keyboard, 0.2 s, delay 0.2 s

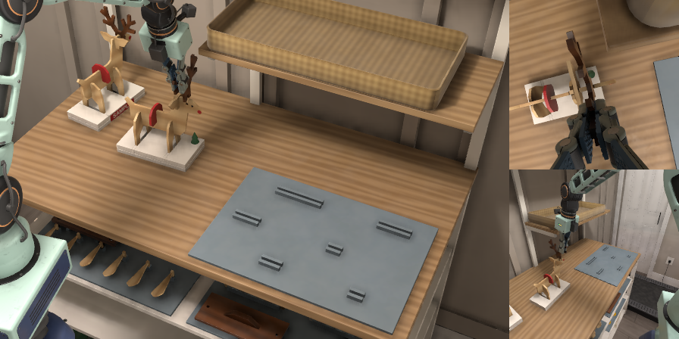R -173 1009 1431, 10 97 23, 92 0 -40, 5. Base. Camera 2085, 0 67 75, 100 0 0

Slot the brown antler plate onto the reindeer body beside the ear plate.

> f4 x5
